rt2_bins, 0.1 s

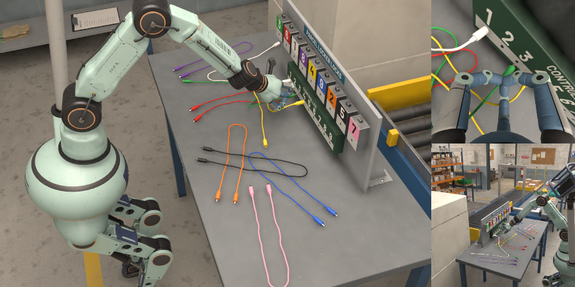R 631 -7 917, 68 20 -70, 30 -95 1, 1, tips 0 -9 133, 6 3 130, -7 6 134. Base. Camera 71 -1322 2088, 16 70 -70, 96 -28 -6

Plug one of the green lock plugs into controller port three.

0 129 128 128 128 128 128 255 128 128 128 128 128 128 128 128 128 128 128 128
